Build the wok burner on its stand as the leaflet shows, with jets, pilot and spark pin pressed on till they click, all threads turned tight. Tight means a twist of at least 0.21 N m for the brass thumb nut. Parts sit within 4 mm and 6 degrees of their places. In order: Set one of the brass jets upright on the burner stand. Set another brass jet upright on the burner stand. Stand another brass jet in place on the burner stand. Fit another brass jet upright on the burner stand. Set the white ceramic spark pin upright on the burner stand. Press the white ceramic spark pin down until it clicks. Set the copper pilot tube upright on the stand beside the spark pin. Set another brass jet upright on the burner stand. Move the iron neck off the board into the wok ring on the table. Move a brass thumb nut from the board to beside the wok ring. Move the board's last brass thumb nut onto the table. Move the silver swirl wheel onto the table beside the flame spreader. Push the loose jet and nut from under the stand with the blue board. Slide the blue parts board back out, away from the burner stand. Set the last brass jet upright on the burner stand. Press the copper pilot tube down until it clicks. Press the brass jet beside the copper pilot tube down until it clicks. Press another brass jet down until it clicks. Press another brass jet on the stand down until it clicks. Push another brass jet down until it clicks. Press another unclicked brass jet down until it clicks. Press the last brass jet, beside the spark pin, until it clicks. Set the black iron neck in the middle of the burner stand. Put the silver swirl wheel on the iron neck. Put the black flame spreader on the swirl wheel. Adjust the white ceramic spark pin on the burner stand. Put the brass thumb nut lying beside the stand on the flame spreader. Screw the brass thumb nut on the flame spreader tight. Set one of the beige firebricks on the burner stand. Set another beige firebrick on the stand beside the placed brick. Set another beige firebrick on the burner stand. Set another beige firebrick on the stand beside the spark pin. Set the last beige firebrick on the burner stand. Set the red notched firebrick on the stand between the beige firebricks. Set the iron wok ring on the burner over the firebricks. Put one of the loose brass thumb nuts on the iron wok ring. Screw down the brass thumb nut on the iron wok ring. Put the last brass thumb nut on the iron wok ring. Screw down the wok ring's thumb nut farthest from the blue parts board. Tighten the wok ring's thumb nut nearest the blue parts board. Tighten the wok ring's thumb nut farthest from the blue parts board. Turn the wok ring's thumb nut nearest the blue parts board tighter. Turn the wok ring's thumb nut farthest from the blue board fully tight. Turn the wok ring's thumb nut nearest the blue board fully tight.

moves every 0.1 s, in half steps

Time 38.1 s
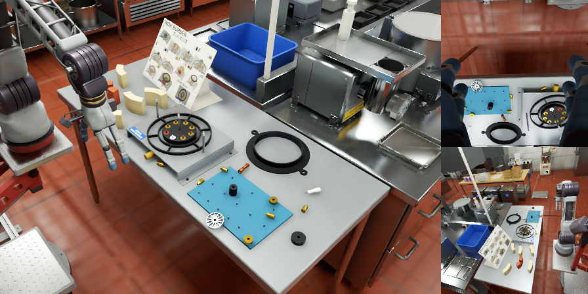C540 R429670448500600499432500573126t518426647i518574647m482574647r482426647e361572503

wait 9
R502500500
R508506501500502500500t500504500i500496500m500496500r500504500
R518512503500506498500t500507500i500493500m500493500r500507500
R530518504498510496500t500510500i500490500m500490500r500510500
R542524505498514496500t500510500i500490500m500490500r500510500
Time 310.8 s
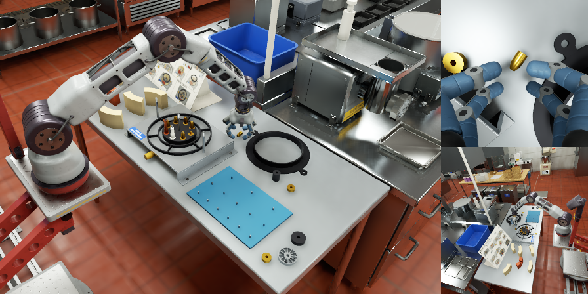C540 R527744563498597524600500507026t519479631i518521631m482523647r482477647e464623515

R496500500500422472500
R496502500500422474500
R496504500498422474500
R498502498498422472500
R498502498496422472500
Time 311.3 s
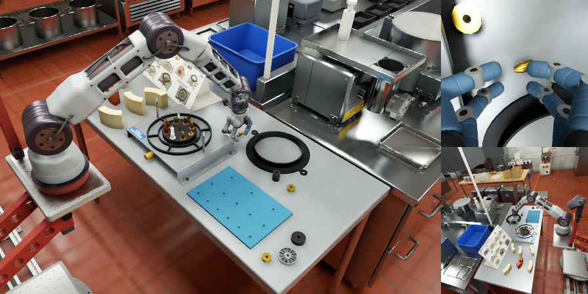C540 R527744563505597525567478571026t519479631i518521631m482523647r482477647e462620516

R496502500496422472500
R496504500494422474500
R496508498494422474500
R496510498494420472500
R494510498492420470500
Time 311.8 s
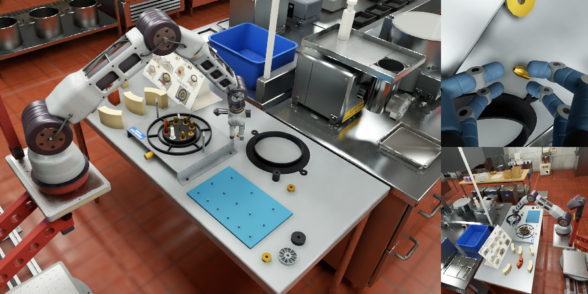C540 R526744563510597524506475597023t519482629i518521631m482523647r482477647e461618516

R494510498492422470500
R494506498492422472500
R498502500492424472500
R498504502490428475500
R498508502488438479500
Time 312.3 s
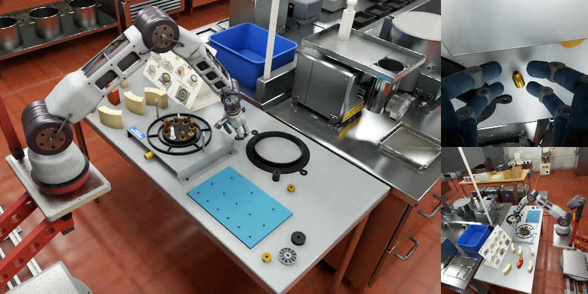C540 R525745563517595525431493572026t519479631i518521631m482523647r482477647e459616517

R500516504493462486500
R502522506498484494500
R504516504
hold
R500500500500500500500
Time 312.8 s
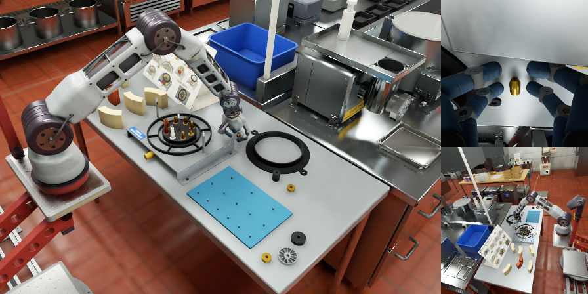C540 R526749564518595525419500559026t519479631i518521631m482523647r482477647e460619518

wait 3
Rm500495500r500505500
hold
Rm500495500
Rm500494500r500505500
Rm500494500r500505500
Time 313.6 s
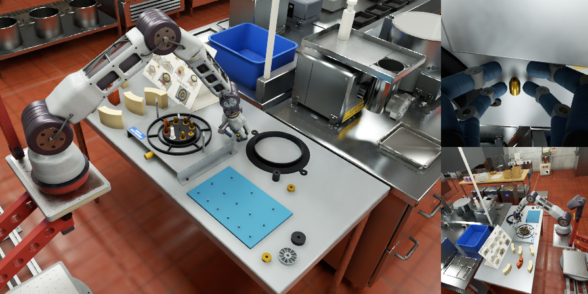C540 R526749564518595525419500559026t519479631i518521631m482518647r482482647e460619518

Rm500494499r500506500
Rm500493499r500506499
Rm500492498r500507498
Rr500507498
hold
hold
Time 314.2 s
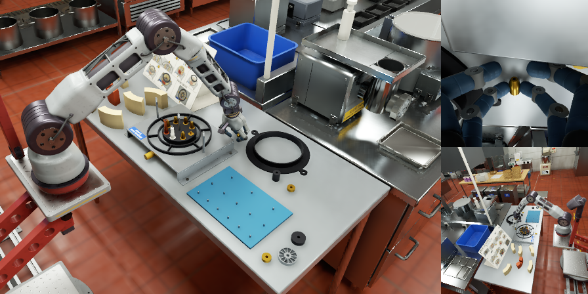C540 R526749564518595525419500559026t519479631i518521631m482513647r482486647e460618518

R498486496
R491468491500502502500
R481444485505512516500
R469432482508522533500
R454426479512534551500
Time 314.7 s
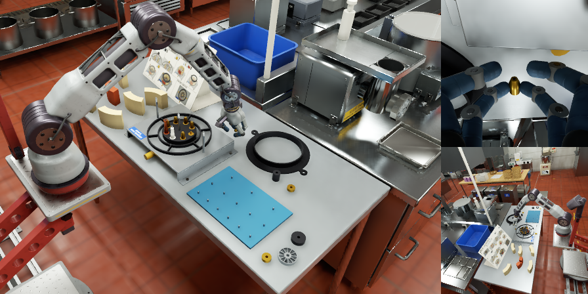C540 R521739561510596527425489565026t519479631i518521631m482513647r482486647e457611514

R446426480511542565500
R442430480507546572500
R440440480501546574500
R438450480495544577500
R440460480491540577500
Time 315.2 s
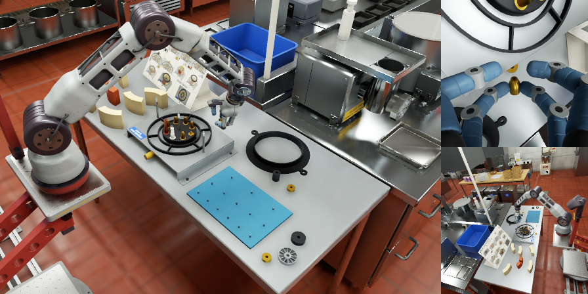C540 R505722556464586536477455586026t519479631i518521631m482513647r482486647e459609506

R440470480488538579500
R442478478484534579500
R444488478480530580500
R444498478478526580500
R446510480475522576500
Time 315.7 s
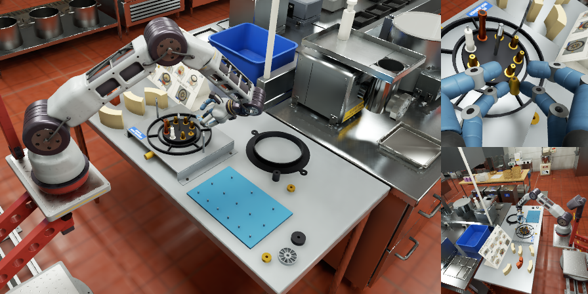C540 R488716550426552542533475591026t519479631i518521631m482513647r482486647e468620502

R451520481475516566500
R467532488483508543500
R486536495493502519500
R496524500498500506500
hold
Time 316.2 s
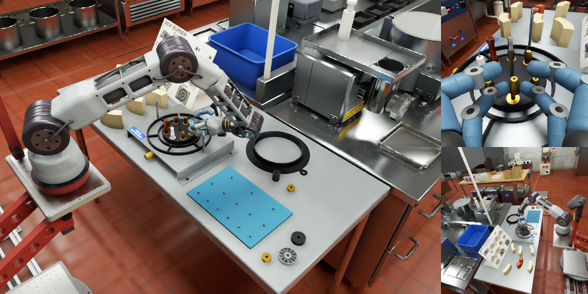C540 R481722548415531542544500590026t519479631i518521631m482513647r482486647e475632503

hold
hold
R498504496500500498500
R498508494
R498508496500500498500
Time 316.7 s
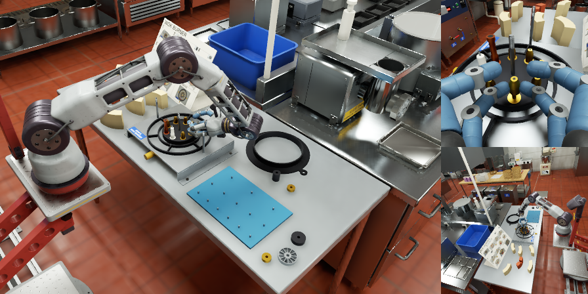C540 R480723547415531542544500590026t519479631i518521631m482513647r482486647e475632502

R500508498
R500504500
R500504500
R500506500
R500508500
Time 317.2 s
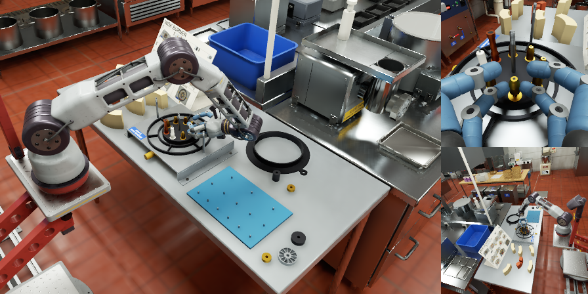C540 R480724547415532542544500590026t519479631i518521631m482513647r482486647e475633503

R500506500
R500506500
R500506500
R500504500
hold
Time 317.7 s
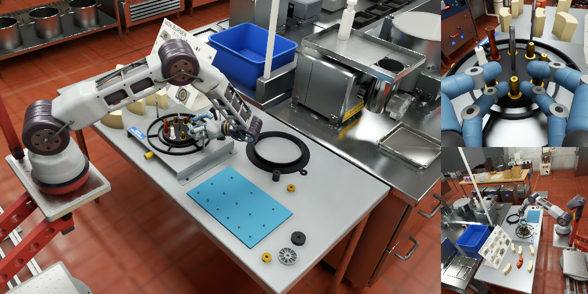C540 R480726547415532542544500590026t519479631i518521631m482513647r482486647e475634503

hold
hold
Rm500504499r500496499
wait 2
Rm500505500r500495500
Rm500506500r500494500
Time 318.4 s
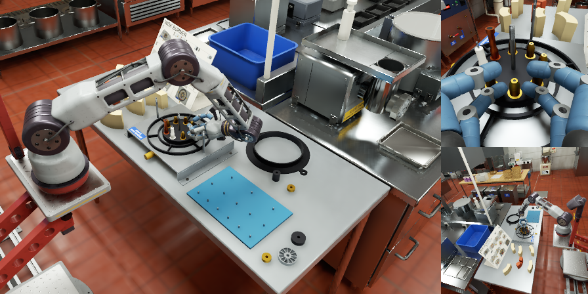C540 R480726547415532542544500590026t519479631i518521631m482517646r482482646e475634503

hold
hold
hold
hold
R500488500
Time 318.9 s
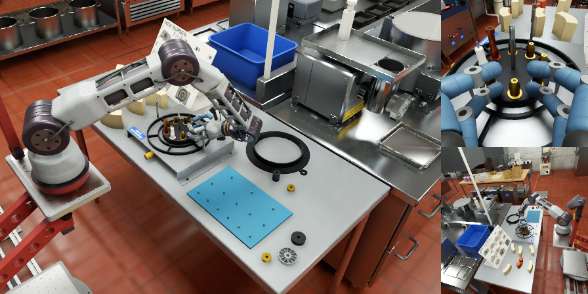C540 R480726547415532542544500590026t519479631i518521631m482522646r482477646e475634503

R500472500
R500452500
R500440500
R500444500
R500462500
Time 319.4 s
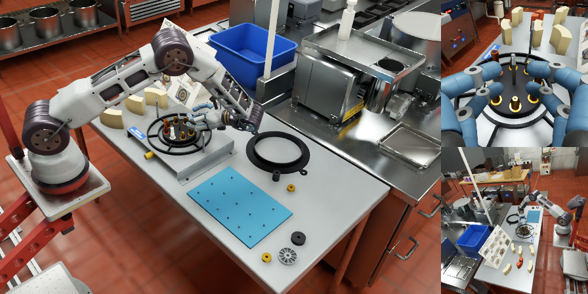C540 R480713547415532542544500590026t519479631i518521631m482522646r482477646e472626502

R500482500
R500494500
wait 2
Rt500503502i500499502m500500501r500501501
Rt501517508i500497511m500494502r500505503
Rt501534510i500492520m500497508r500504508
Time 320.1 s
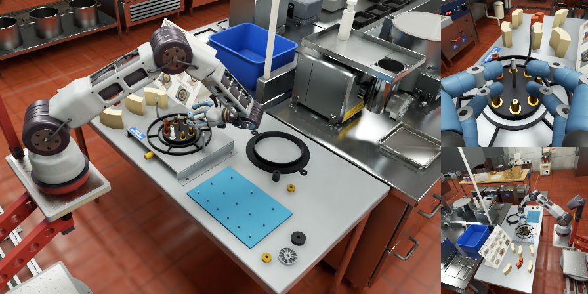C540 R480711547415532542544500590022t519483634i518521635m482522647r482478648e471624501

Rt500547503i500492521m500489508r500511507
Rt499547490i500489513r500511505
Rr500509502
Rt499521488i500484499r500505500
Rt499518487i500481499m500496500r500504500
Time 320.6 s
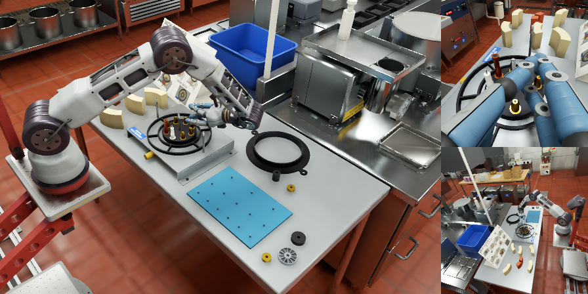C540 R480712547415532542544500590000t519523644i518532658m482512655r482488656e471624501

Rt499516487i500482499
Rt499494502i500504500r500496500
Rt499493503i500504500r500496500
Rt500496500
Rt500493503i500504500r500491502
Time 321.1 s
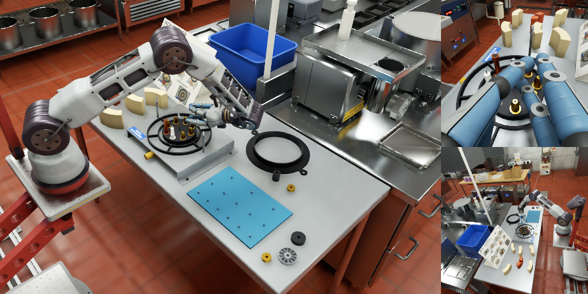C540 R480712547415532542544500590003t518517646i518536658m482509656r482486656e471624501

Rt500486506i500504500r500490501
Rt500486506i500504500r500490501
Rt500486505i500504500r500492501
Rt500486504i500504500r500490501
Rt500486503i500504500r500492500
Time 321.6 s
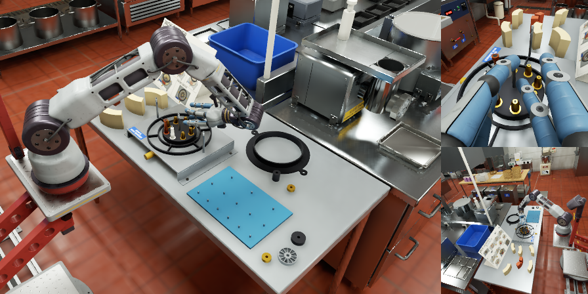C540 R480712547415532542544500590027t519498653i518541657m482509656r482472658e471624501

Rt500485503i500504499r500496500
Rt500485502i500504499r500496500
Rt500485502r500494500
Rt500485501i500504500r500496500
R498498500502498494500t500458495i500512498r500483498
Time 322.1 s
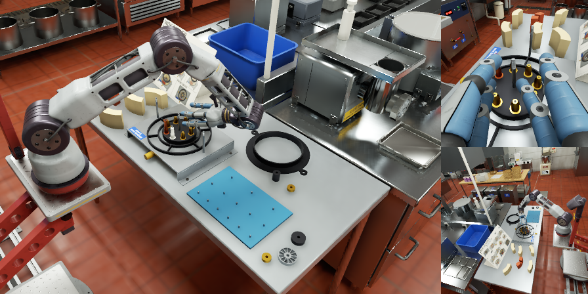C540 R480712547415532542544500590050t519474657i518541657m482509656r482464658e471624501

R492494499507494483500t500459493i500512498
R484488499518488467500t500459489i500512497r500486497
R474482498526478448500t500459480i500512496r500486496
R468478496530468436500t500467482i500512496r500484495
R464478497529460432500i500511495r500478493
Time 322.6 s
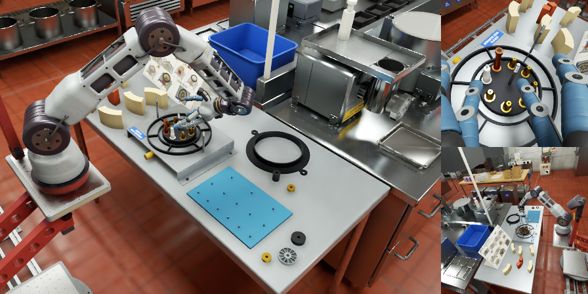C540 R475709546424554537524470592126t519409638i518558653m482509656r482443654e460609501

R462482497525452434500i500511494r500477491
R460486497522448436500i500511494r500478490
R462492497520444436500i500504496r500481489
R464494495518440439500t500501500i500497498r500481488
R466498494514436443500t500502501i500493500
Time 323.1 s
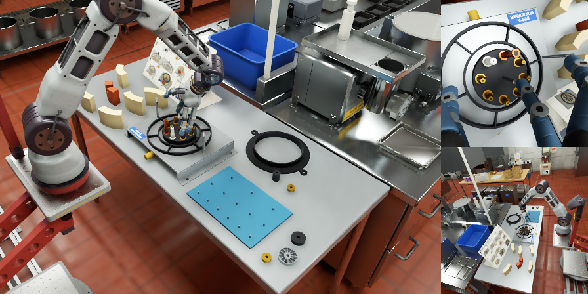C540 R466707544452585521456456578126t519402633i518567647m482509656r482412640e436587501

R466502494508434445500t500503501i500491500
R466504494502434448500i500493500
R464506495497434452500
R472512498495444462500
R482522499496466476500
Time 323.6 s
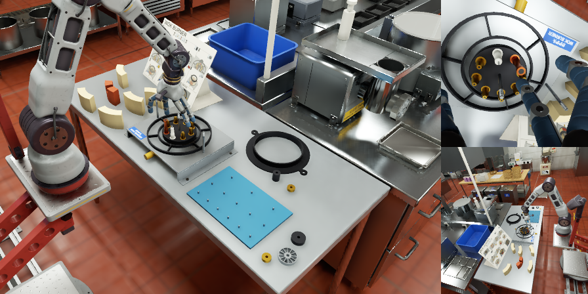C540 R458708543484599506409483538126t519405634i518558647m482509656r482404634e416578501

R492522501497484490500
hold
R500502500
hold
hold
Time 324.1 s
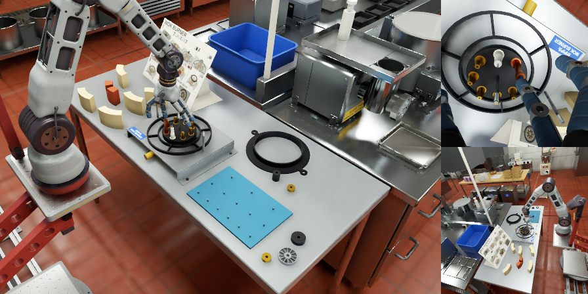C540 R457712543490599503404490528126t519405634i518558647m482509656r482404634e416578502

R500512500500502498500
R500522500500502496500
R500528500
R500528500
R500530500
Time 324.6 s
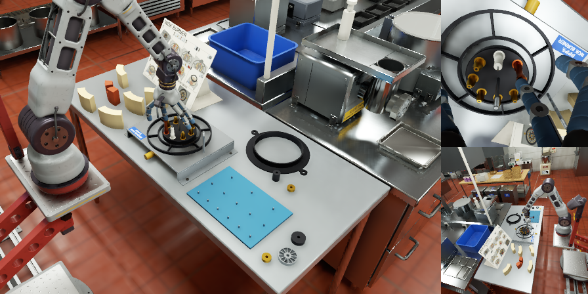C540 R457715543492600504405491528126t519405634i518558647m482508655r482404634e417579504

R500536500
R500538500
hold
hold
R500522502
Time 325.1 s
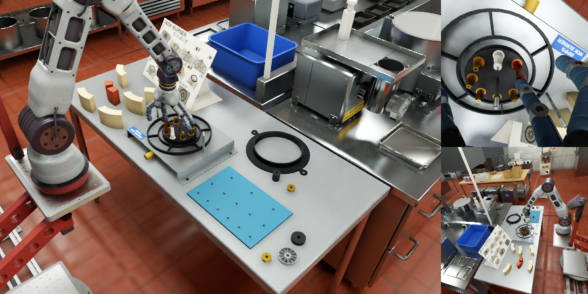C540 R457715543491599506405490528126t519405634i518558647m482508655r482404634e418579503

R500508502
R501486508494494496500
R503470518496484498500
R506484534498466498500
R509514549498450500500
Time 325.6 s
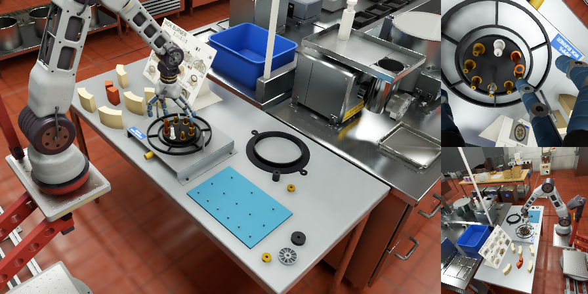C540 R458712548492600501401492511126t519405634i518558647m482509655r482404634e416578504

R509542545498454500500
R506554532500468500500
R503548516502484500500
R500536506
R500528500
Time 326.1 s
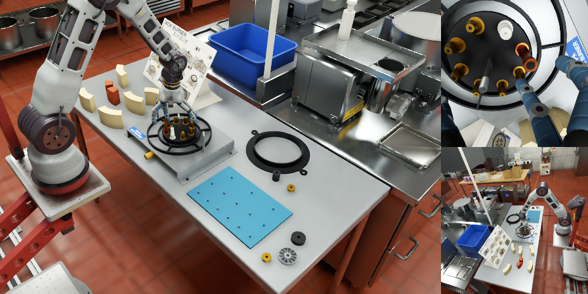C540 R459722554491600500401491490126t519405634i518558647m482508655r482404634e423585515

R500526498500500500500
R500532500
R500536500
hold
hold
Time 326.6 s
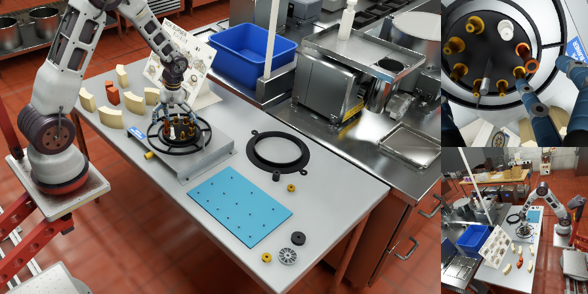C540 R459723554490599501401490489126t519405634i518558647m482509655r482404634e424586514

R498522500
R500508502
R507492508496506496500
R515478515498510496500
R528480526498516498500
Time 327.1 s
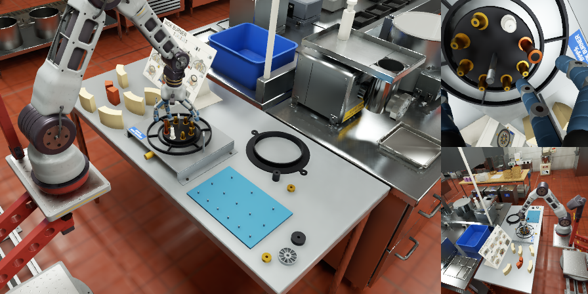C540 R461720556491600500401491494126t519405634i518558647m482509656r482404634e423585514

R536498534498520498500
R526516524500514500500
R509522507500506500500
R502526500
R500526500
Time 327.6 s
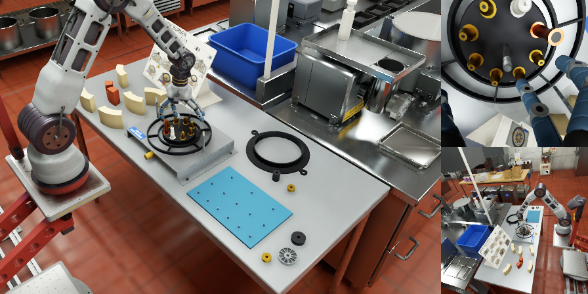C540 R466722560491600501400491503126t519405634i518558647m482509656r482404634e427589518

R500532500
R500536500
hold
R498536500
hold
hold
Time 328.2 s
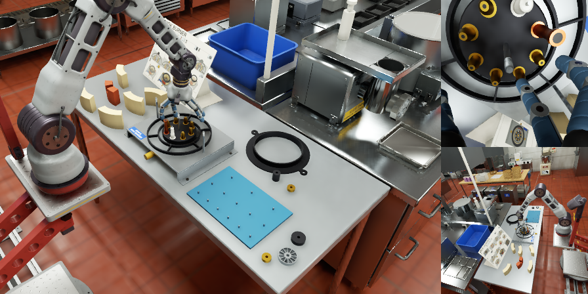C540 R466723560490599502401490502126t519405634i518558647m482509656r482404634e428589517

R498522500
R500508500
R510492499
R524478500
R542480499
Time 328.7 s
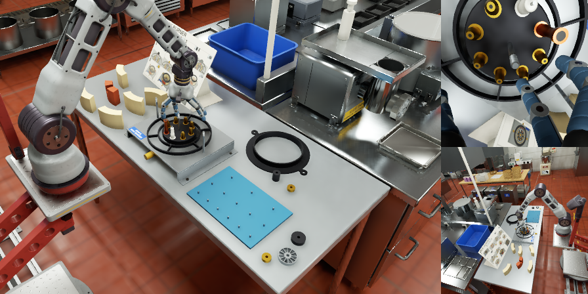C540 R468720560491600501400491503126t519405634i518558647m482509656r482404634e428589517

R552498498500500498500
R538516497
R514524499
R502526500
R498526500
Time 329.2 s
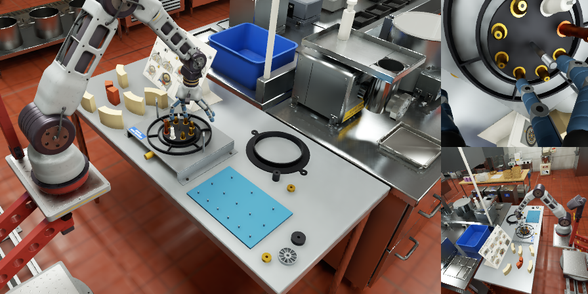C540 R476722560491600501400491503126t519405634i518558647m482510656r482404634e432592518

R498530500
R498536500
hold
hold
R498522500
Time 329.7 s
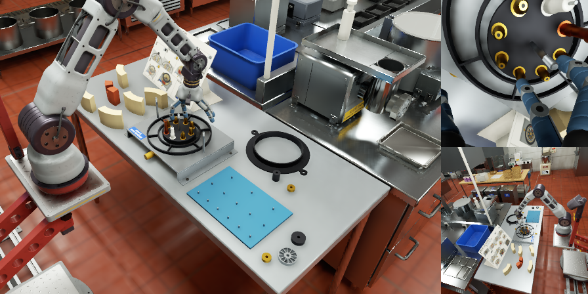C540 R476723560490599503401490502126t519405634i518558647m482509656r482404634e433592517

R498506500
R500480500
R502450498
R508416493498496498500
R515410487500492500500
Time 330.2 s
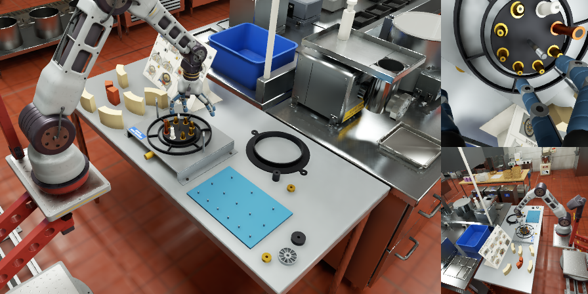C540 R477713559491600500400491502126t519405634i518558647m482509656r482404634e428588514

R528462474500486500500
R538530465498482500500
R528570474498486500500
R513572487500492500500
R504558496
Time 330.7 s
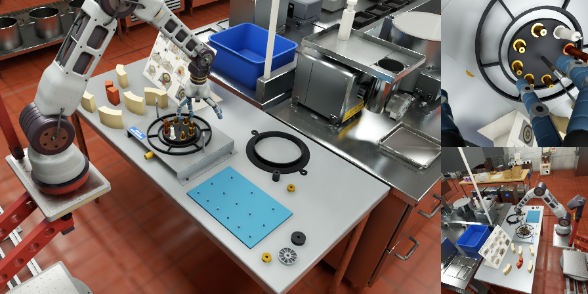C540 R483718553491600499401491490126t519405634i518558647m482509656r482404634e434591513

R500540498
R498528500
R500526502
R500530500
R500534500
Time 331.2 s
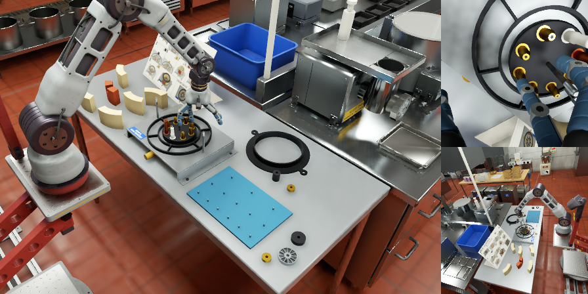C540 R483722553491600500401491489126t519405634i518558647m482510656r482404634e437593514

R498536500
hold
hold
R498522502
R496506500496502496500
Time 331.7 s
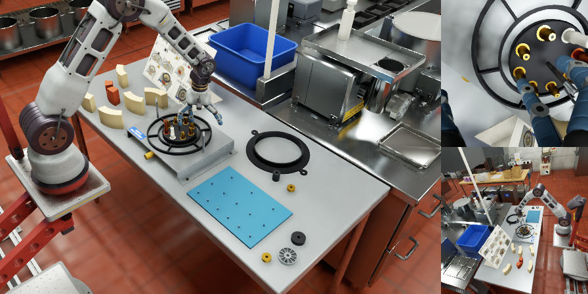C540 R484723553490599501401490489126t519405634i518558647m482510656r482404634e437593514

R495490488496506496500
R496476474498510496500
R497478456498516496500
R494496446498520498500
R497516462500514500500
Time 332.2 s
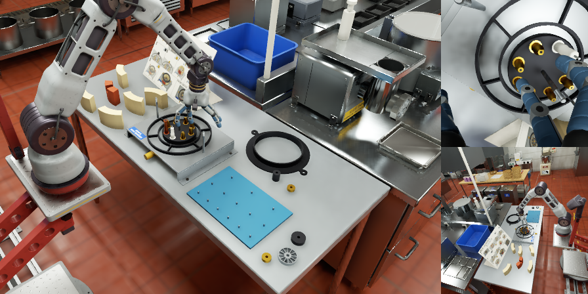C540 R482720544492600500400492501126t519405634i518558647m482509656r482404634e434589509

R499526486
R500528498
R500526500
R500530500
R500534500
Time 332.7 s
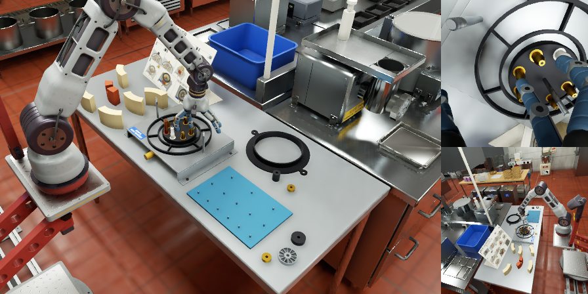C540 R482722543491600502400491503126t519405634i518558647m482509656r482404634e436590509

R500536500
hold
hold
R498522500
R496508498
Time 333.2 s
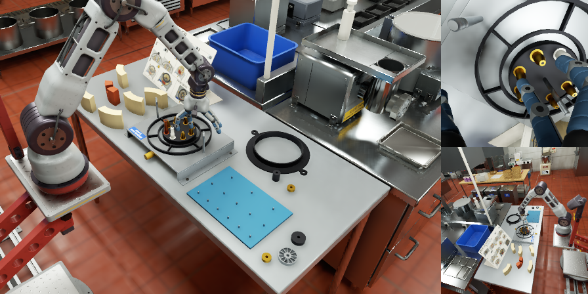C540 R483723543490599503401490502126t519405634i518558647m482510656r482404634e436590508

R489490493496496496500
R481476485496492496500
R470480474498484498500
R466498466498480500500
R476516476498486500500
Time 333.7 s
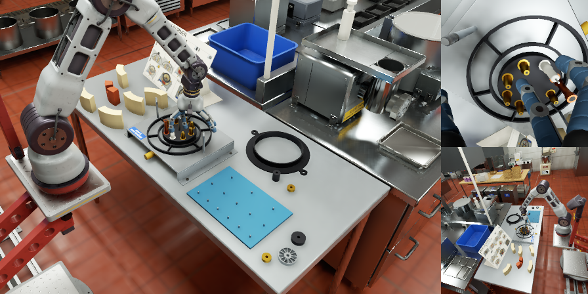C540 R477720537491600500401491492126t519405634i518558647m482509656r482404634e431586505

R489524493
R500528500
R500526500
R500530500
R500536500
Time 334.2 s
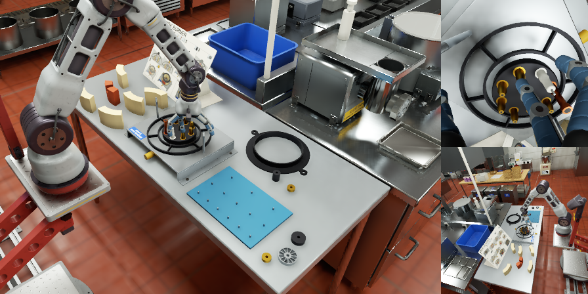C540 R476723536491600500401491490126t519405634i518558647m482509656r482404634e432587506

R500536500498500498500
hold
hold
R498526500
R498514500
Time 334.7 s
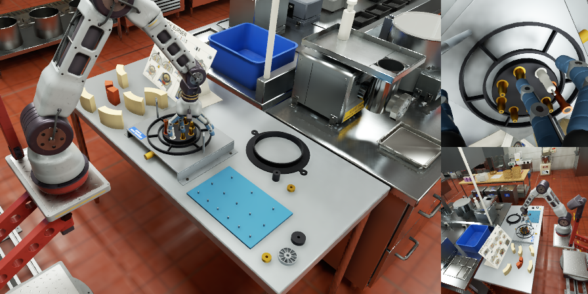C540 R476723536490599501401490489126t519405634i518558647m482509656r482404634e433587505

R498494500
R498474500
R498464500
R500472502
R502486502
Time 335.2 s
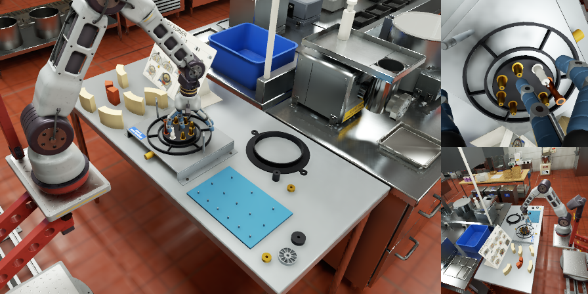C540 R475717536491600499401491490126t519405634i518558647m482509656r482404634e429584504

hold
hold
hold
Rt500501501i500501500m500504500r500501500
Rt500506505i500505501m500520502r500506504
Rt500513509i500511501m500543499r500514509
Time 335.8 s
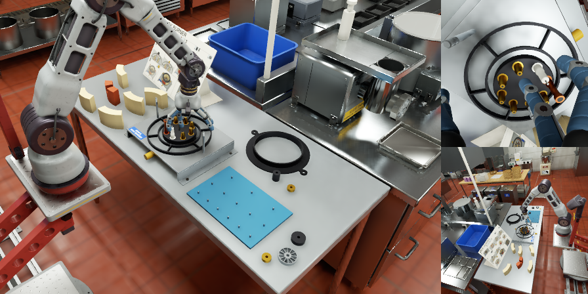C540 R476717536491600499401491490126t519408637i518561647m482519657r482407636e428584504

Rt500518511i500513500m500556493r500519511
Rt500515508i500511499m500548489r500517509
hold
Rm500525492
Rm500511496
